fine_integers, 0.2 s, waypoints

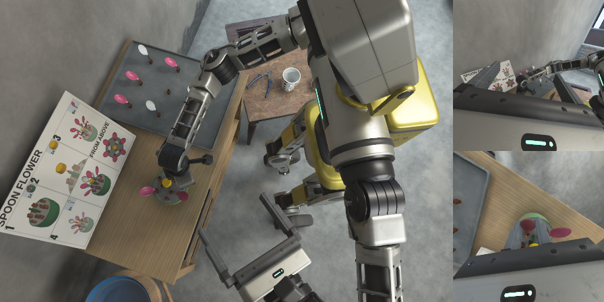R 453 42 122, -5 -1 -100, -28 96 1, 27. L 332 233 578, 43 -89 -16, -90 -40 -19, 110. Base. Camera 356 283 1113, -4 -29 -96, -99 12 0
45309,4189,12220,4382,-30625,-2,2733,33211,23350,57824,16106,-12455,15410,11000,0,0,0

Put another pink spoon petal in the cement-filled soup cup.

45309,4200,12119,4376,-30603,129,4633,33221,23352,57822,16107,-12452,15410,11000,1,1,1
